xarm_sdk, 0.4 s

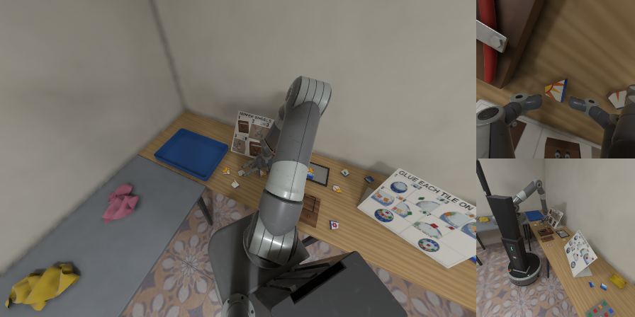R 461 -267 33, 5 -3 -100, 38 92 -1, 43, tips 0 -34 158, 30 125 157, 0 32 161, -30 125 157. Base. Head -25 53. Camera 8 124 923, 55 -26 -79, -42 -91 0
arm.set_servo_cartesian([461.2, -266.7, 33.1, -179.4, 3.2, 157.6])
arm.set_gripper_position(239)
arm.move_thumb(0.0, -34.2, 158.0)
arm.move_index(30.3, 124.8, 156.8)
arm.move_middle(0.0, 31.9, 160.7)
arm.move_ring(-30.3, 124.8, 156.8)
base.move(0.0, 0.0, 0.0)
head.move(-25.0, 52.5)

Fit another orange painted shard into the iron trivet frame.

arm.set_servo_cartesian([464.3, -268.4, 11.6, -180.2, 0.1, 157.6])
arm.move_thumb(0.0, -34.3, 158.1)
arm.move_index(30.3, 124.3, 156.4)
arm.move_middle(0.0, 31.2, 160.5)
arm.move_ring(-30.3, 124.3, 156.4)
head.move(-24.9, 52.5)
